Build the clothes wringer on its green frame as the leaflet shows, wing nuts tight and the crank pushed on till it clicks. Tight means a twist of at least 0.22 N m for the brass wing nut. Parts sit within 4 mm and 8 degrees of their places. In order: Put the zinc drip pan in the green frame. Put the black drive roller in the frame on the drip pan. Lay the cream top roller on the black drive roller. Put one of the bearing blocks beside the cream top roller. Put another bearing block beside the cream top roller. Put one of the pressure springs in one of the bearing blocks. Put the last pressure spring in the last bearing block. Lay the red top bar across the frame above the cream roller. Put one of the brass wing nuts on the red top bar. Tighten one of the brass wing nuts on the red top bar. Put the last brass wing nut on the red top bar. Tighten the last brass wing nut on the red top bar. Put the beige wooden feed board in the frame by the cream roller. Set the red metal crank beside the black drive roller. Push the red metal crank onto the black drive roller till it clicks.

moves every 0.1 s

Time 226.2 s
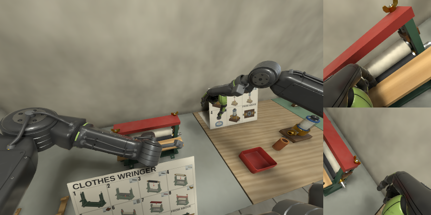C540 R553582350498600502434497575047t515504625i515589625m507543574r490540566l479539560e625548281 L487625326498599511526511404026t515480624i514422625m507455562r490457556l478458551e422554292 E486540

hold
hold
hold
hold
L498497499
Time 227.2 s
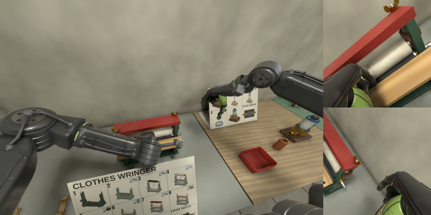C540 R554582351498600502434497575047t515504625i515589625m507543574r490540566l479539560e625548281 L486625328497599511527512404026t515480624i514422625m507455562r490457556l478458551e422553292 E486540

L499500505
L499499501
L499502499
L499506498
L500508498
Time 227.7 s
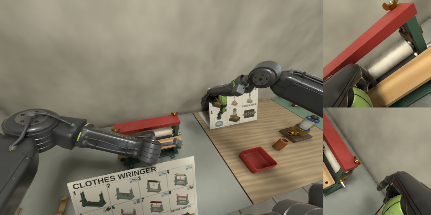C540 R554582351498600502434497575047t515504625i515589625m507543574r490540566l479539560e625548281 L486627329497599512526512404026t515480624i514422625m507455562r490457556l478458551e422555292 E486540

L500508498
L499508499
L499507499
hold
L500500498
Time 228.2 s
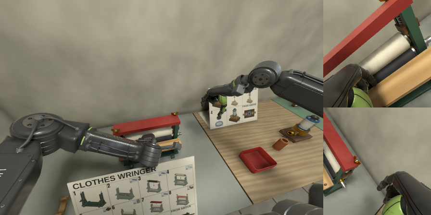C540 R554582351498600502434497575047t515504625i515589625m507543574r490540566l479539560e625548281 L486632329497599511526512404026t515480624i514422625m507455562r490457556l478458551e423558292 E486540

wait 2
L499498499
hold
Lt501476494i504529493
Lt500499500i500500501
Lt500502500i500497500
